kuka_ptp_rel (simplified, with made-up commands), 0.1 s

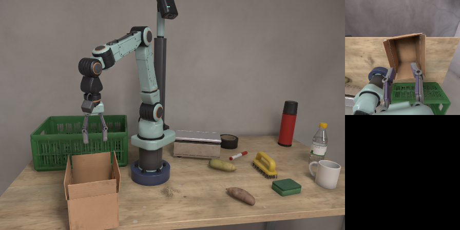R joints 84 9 7 107 7 67 -54, 54 -313 281, -4 5 -100, -50 -87 -2, 40. Camera 630 -739 543, -56 79 -27, 81 59 3

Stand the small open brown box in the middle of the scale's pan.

PTP_REL {A1 1.50, A2 2.43, A3 -1.48, A4 -1.05, A5 -0.95, A6 -1.17, A7 -0.83}
